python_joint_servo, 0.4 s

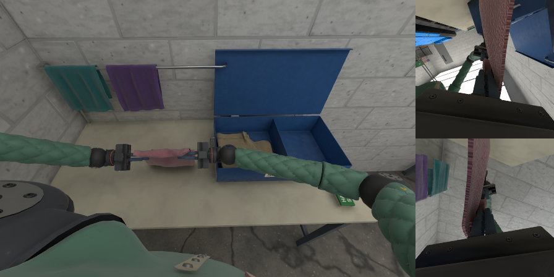R joints 57 19 -98 99 -11 29 31, 505 293 239, -37 93 0, -78 -31 -54, 4. L joints 46 91 -100 114 21 55 -7, 450 431 238, 37 -93 0, 79 32 53, 5. Torso joints 923. Base. Head 20 49. Camera 135 35 859, 61 22 -76, 34 -94 0
right.servo_j([1.000, 0.336, -1.705, 1.728, -0.196, 0.498, 0.549])
right.gripper.move(0.004)
left.servo_j([0.800, 1.581, -1.745, 1.989, 0.373, 0.963, -0.128])
left.gripper.move(0.005)
torso.move(0.923)
base.move(0.000, 0.000, 0.000)
head.move(0.351, 0.851)

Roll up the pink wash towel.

right.servo_j([0.908, 0.363, -1.681, 1.763, -0.297, 0.487, 0.369])
right.gripper.move(0.006)
left.servo_j([0.741, 1.569, -1.781, 1.999, 0.400, 0.977, -0.434])
left.gripper.move(0.006)
